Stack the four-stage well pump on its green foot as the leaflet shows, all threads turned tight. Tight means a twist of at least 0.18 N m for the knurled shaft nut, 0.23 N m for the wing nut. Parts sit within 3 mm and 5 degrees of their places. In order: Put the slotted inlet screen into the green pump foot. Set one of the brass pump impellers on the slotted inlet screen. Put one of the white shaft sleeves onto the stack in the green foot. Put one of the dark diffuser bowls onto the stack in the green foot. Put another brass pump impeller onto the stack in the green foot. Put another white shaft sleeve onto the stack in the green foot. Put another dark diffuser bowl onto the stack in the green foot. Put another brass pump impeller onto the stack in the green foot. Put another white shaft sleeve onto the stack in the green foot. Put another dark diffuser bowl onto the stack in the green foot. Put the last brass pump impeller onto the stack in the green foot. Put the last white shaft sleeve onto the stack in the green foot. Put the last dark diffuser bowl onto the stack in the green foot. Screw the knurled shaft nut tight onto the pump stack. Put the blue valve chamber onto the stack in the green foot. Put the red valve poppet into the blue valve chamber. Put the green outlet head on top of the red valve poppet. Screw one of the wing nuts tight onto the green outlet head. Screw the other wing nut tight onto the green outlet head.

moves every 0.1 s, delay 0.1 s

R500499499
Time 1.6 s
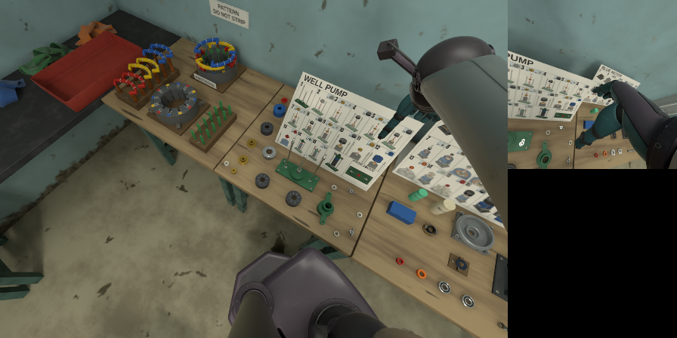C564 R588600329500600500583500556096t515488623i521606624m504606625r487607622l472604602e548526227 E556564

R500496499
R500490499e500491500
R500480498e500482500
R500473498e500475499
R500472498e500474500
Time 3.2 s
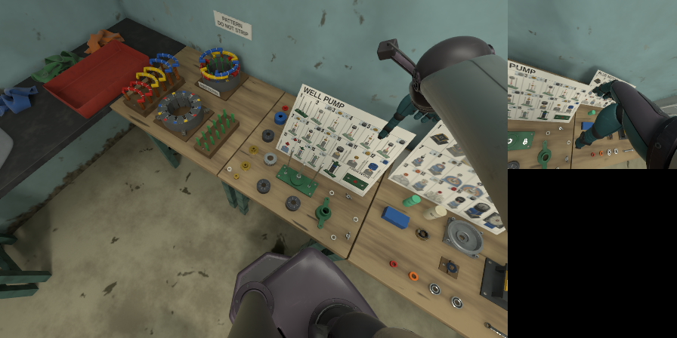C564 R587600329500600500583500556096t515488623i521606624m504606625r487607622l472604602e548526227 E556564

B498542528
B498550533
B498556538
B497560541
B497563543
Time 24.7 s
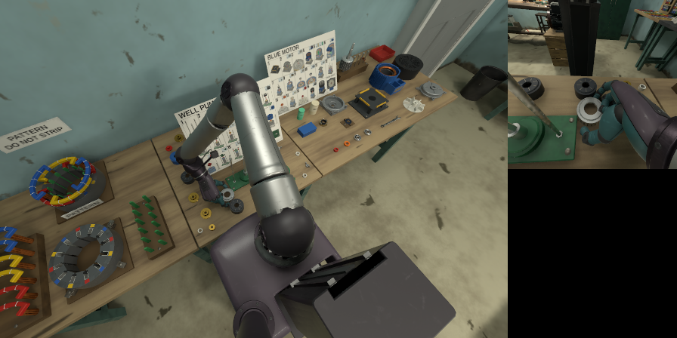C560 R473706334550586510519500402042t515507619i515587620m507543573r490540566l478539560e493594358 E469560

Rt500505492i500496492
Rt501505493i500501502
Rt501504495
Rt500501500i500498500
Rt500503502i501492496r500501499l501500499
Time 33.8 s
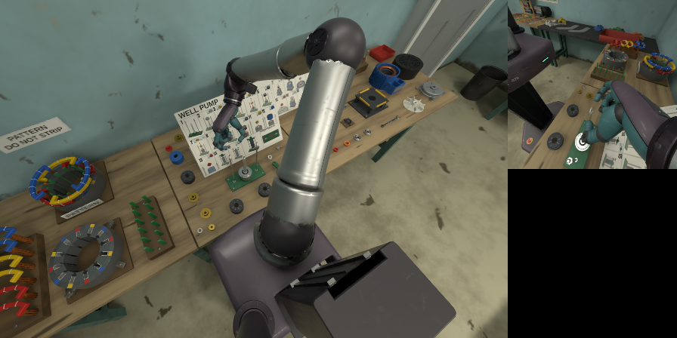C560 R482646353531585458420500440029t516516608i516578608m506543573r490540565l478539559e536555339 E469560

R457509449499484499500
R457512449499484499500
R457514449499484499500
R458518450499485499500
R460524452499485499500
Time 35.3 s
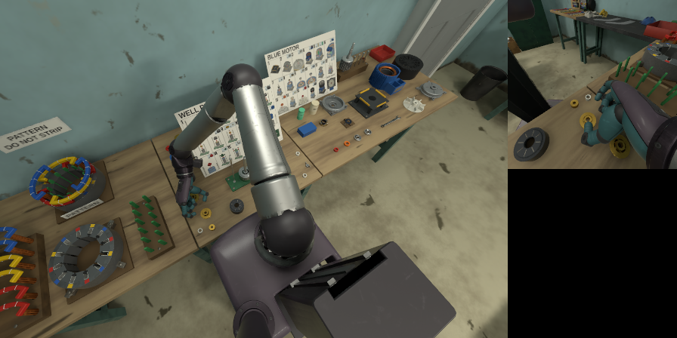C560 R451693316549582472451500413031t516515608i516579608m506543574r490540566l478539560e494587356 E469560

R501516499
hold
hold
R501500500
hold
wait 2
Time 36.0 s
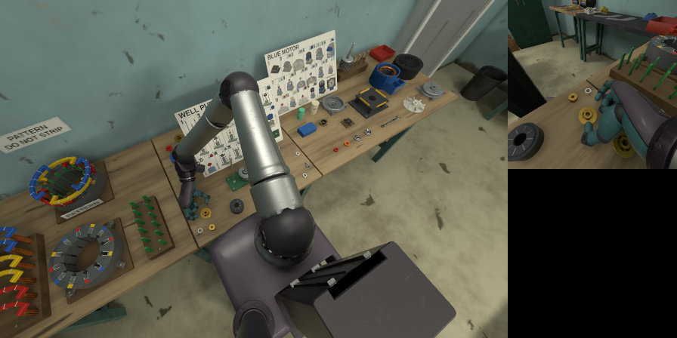C560 R451701316549583473451500413031t516515608i516579608m506543574r490540566l478539560e492593358 E469560

hold
R502499500
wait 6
R500500499500495500500
R500500499500490500500
R500500498499486500500
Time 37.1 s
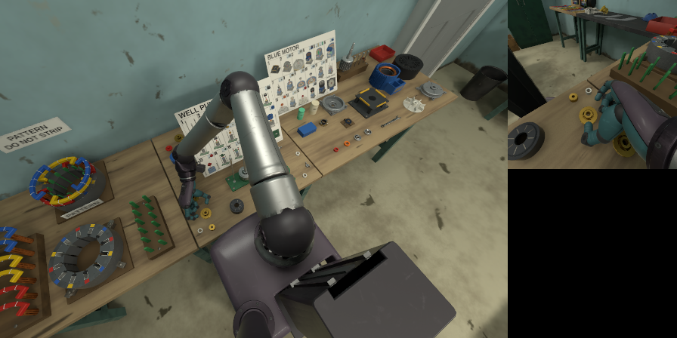C560 R451701316549583473452500412031t516515608i516579608m506543574r490540566l478539560e492593358 E469560

R501500498499486500500
R501500497500485500500
R501500497500485500500
R500500497500485500500
R500501498500485500500
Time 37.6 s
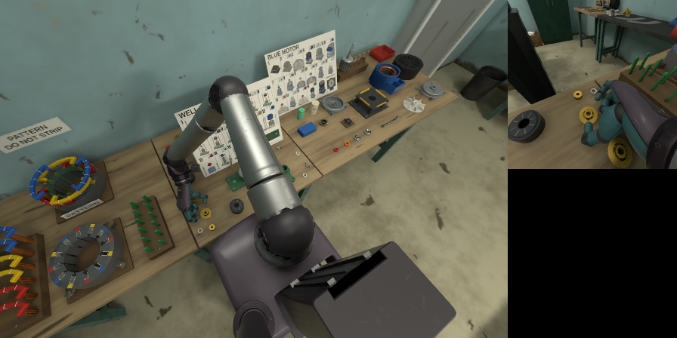C560 R451702316554583484472500404031t516515608i516579608m506543574r490540566l478539560e485594355 E469560

R500500498500485500500
R501500498500485500500
R501500498500485500500
R501500498500485501500
R501500498500485501500
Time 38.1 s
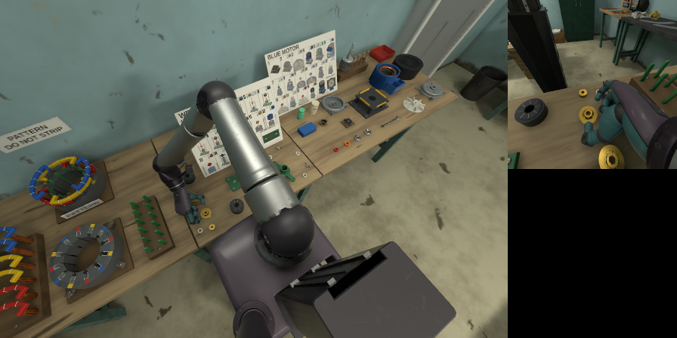C560 R451702315556583497495499400031t516515608i516579608m506543574r490540566l478539560e478595352 E469560

R501501498500485500500
R504509499501488500500
R506517499501491500500
R507520500
R505518500
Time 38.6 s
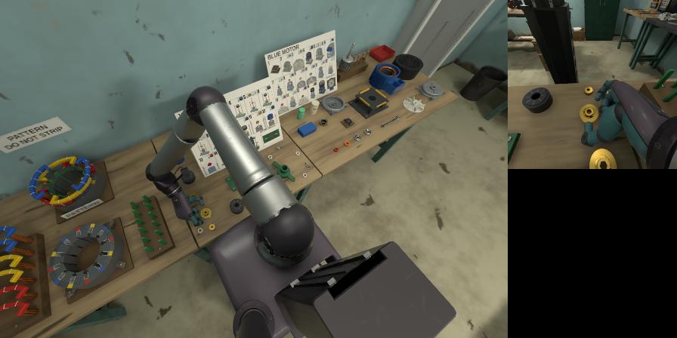C560 R452705315555583509515500401031t516515608i516579608m506543574r490540566l478539560e472597349 E469560

R502512500
hold
hold
hold
Rt499505499i500495500
R502501500
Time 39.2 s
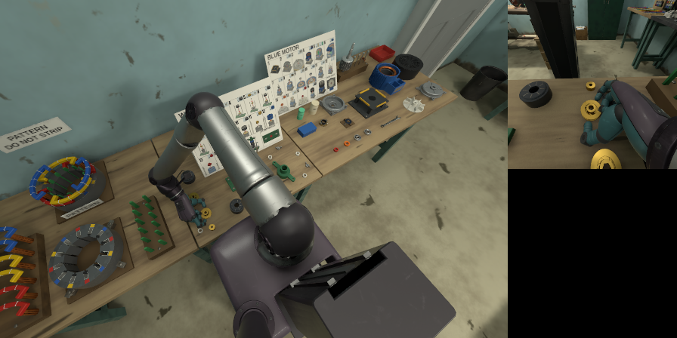C560 R452709316555583510517500401031t517515607i516579608m506543574r490540566l478539560e470600349 E469560

Ri500495500
R502500500t500505499i500495500
Rt500504500i500495500
R502497500500501500500t499499500i500499500
R502484500500505500500t499502499i500497499m500500499r500500499l501500499
R501468501500510500500t500505499i501495498m500500497r500500497l501500497
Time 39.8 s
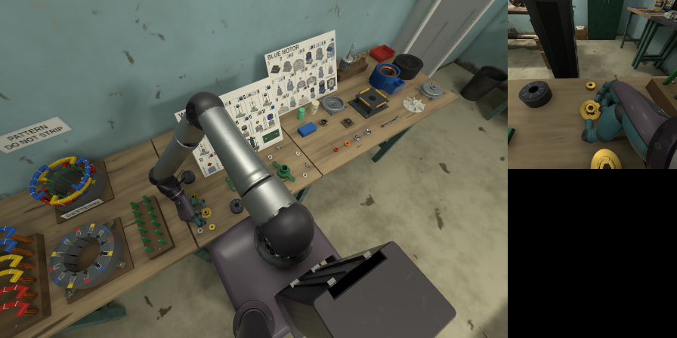C560 R452709316555583509517500401023t517520607i516573608m506543574r490540566l478539560e471600349 E469560

R501451501500515500500t501504499
R502441502500518500500t501504499i501496499m500500497r500500497l501500497
R503436504500520500500t501502501i500497502m500500503r500500503l500500502
R505439505500520500500t500502501i500497502l500500503
R505459504499514499500t500502501i500497502
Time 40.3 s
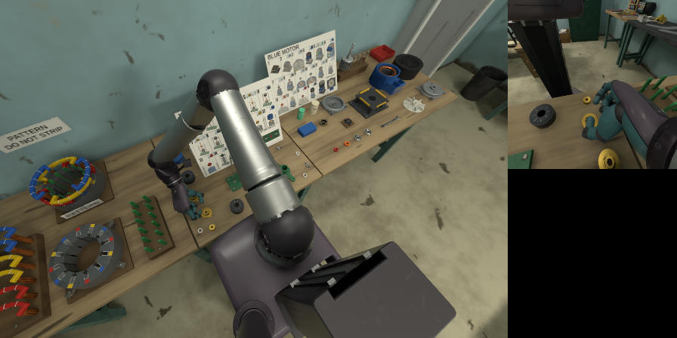C560 R453689316555583498495500400015t517525605i518567606m506543571r490540563l479539557e482584351 E469560

R504480502t500503500i500495500
Rt501504500i501495500
R501499500500500500500t501504500i501495500
Rt500504500i500495500
Rt500503500i500495500
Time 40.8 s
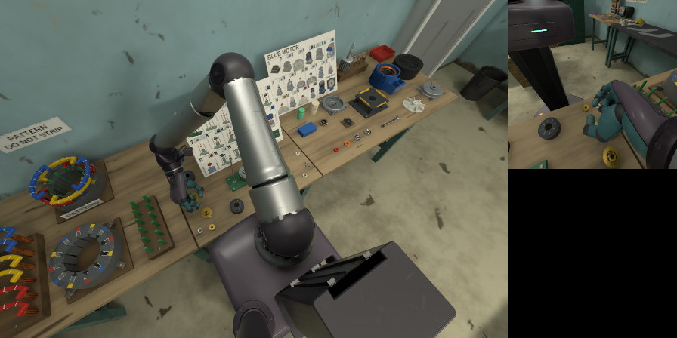C560 R454679317555583490483500401007t518529606i518561608m506543574r490540566l479539559e490576350 E469560

Rt500503500i501495500
Rt500503500i501495500
Rt500504500i501495500
Rt500504500
hold
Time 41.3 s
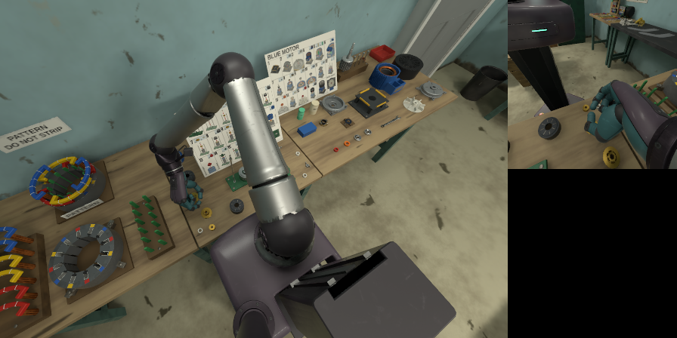C560 R454679317555583490483500401000t518535607i519553608m506543574r490540566l479539559e490576350 E469560

Rt500503500
Rt500504500
Rt500504500
Rt500505499
R500504499t500501500i500501500
R498511498t499491502i498511501
R496524497t498480501i497522500
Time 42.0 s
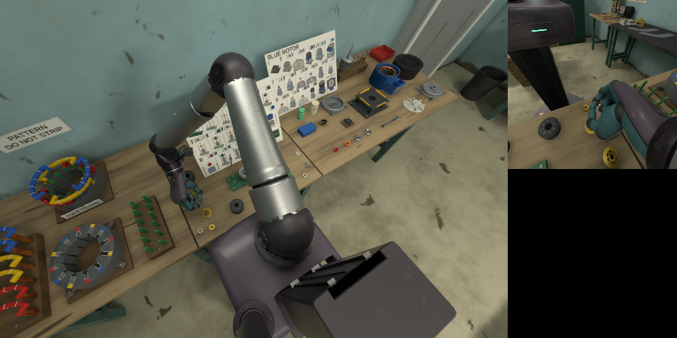C560 R453679317555583490483500401000t517541607i519553609m506543574r490540566l479539559e489576350 E469560

R495536497t498478501i497523499
R496542498t499484500i498516499
R498541498t500491499
R500534499t500496499
R500526499
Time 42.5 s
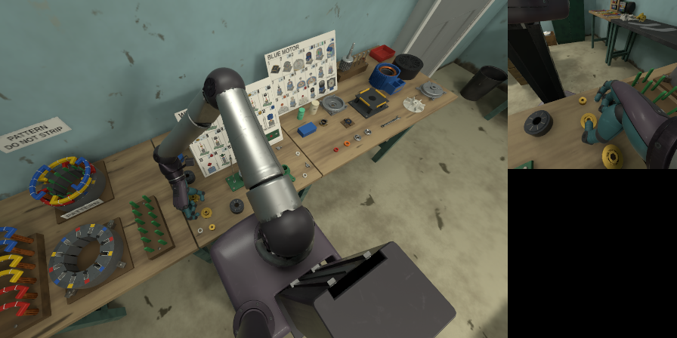C560 R452694316555583490483500401029t516517608i516578608m506543574r490540566l479539559e483588353 E469560

R501517500
R501509500
hold
hold
hold
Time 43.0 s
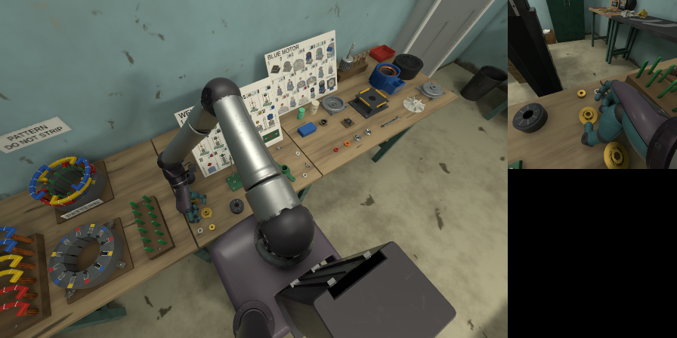C560 R451702316555583490483500401031t516515608i516579608m506543574r490540566l479539559e481594353 E469560

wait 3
R501500499500495500500
R501500499501490500500
R501500498501487500500
R501500498500486500500
R501501498500486500500
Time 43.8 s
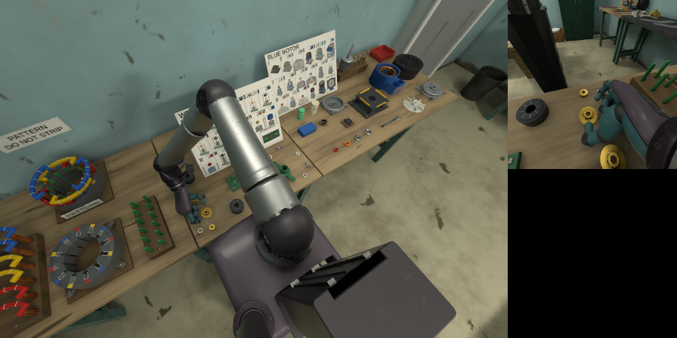C560 R451702316556583496492500400031t516515608i516579608m506543574r490540566l479539559e478594352 E469560

R501501498500486500500
R501501499500486500500
R501502499500486500500
R504508499500488500500
R506515500500491500500
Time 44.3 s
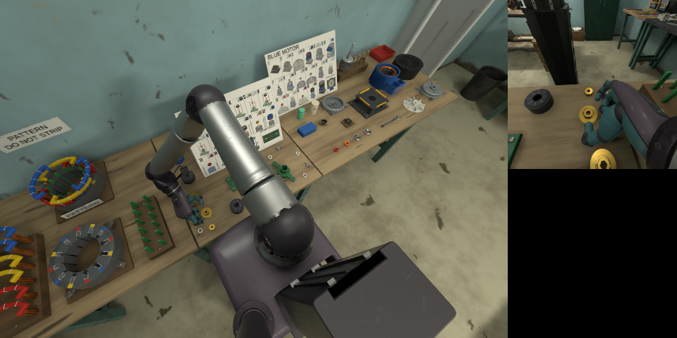C560 R451703316555583509516500401031t516515608i516579608m506543574r490540566l479539559e472595348 E469560

R507518500
R505517500
R503511500
hold
R501501500
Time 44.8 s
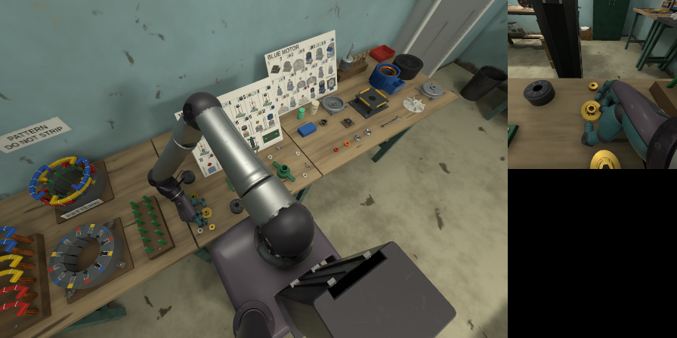C560 R453709316555583512522500402031t516515607i516579608m506543574r490540566l479539559e469599347 E469560

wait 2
Rt500505499i500495499
hold
R501500500
Rt501504500i501495500
Ri500500501
Rt500500499i500499500
